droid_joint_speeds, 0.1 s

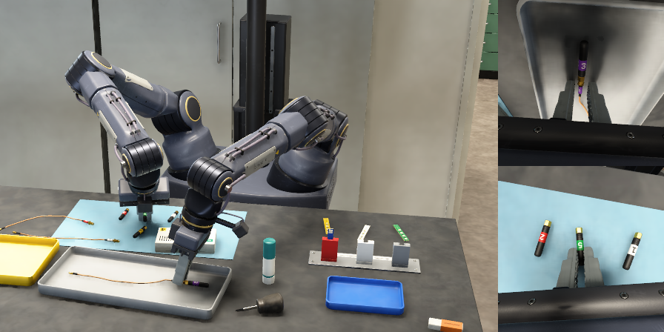R joints 12 53 40 83 -43 99 22, 435 -163 16, -46 -18 -87, -36 93 0, 8. L joints -9 71 23 35 -28 75 -69, 678 1 20, 8 -26 -96, 100 -3 9, 16. Torso joints 450. Camera 1938 412 845, -89 -19 -40, -22 98 1

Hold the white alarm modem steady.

[-0.03, -0.13, 0.04, -0.03, 0.09, 0.13, -0.03, 1.00, -0.01, -0.09, 0.01, -0.01, 0.02, 0.10, -0.01, 0.86, 0.003]
